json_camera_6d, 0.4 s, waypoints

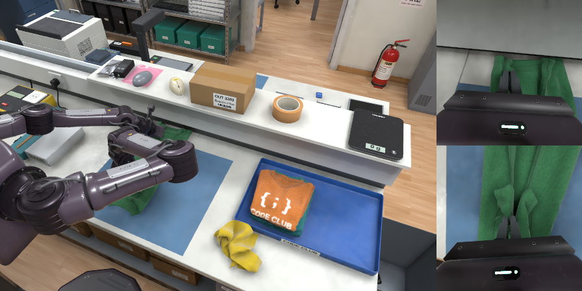R -339 134 1188, -7 50 86, 99 13 1, 4. L -269 -73 1396, 19 0 98, 94 30 -19, 4. Base. Camera 975, -1 -70 -72
{"right": {"position": [-0.339, 0.134, 1.188], "rotation": [0.106, -0.856, 0.507, 0.992, 0.126, 0.005], "gripper": 0.004}, "left": {"position": [-0.269, -0.073, 1.396], "rotation": [0.296, -0.953, -0.060, 0.935, 0.302, -0.185], "gripper": 0.004}, "base": [0.000, 0.000, 0.000]}

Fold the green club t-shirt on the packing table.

{"right": {"position": [-0.339, 0.135, 1.189], "rotation": [0.107, -0.860, 0.499, 0.992, 0.129, 0.009], "gripper": 0.000}, "left": {"position": [-0.269, -0.071, 1.396], "rotation": [0.297, -0.953, -0.060, 0.935, 0.303, -0.186], "gripper": 0.002}, "base": [0.000, 0.000, 0.000]}
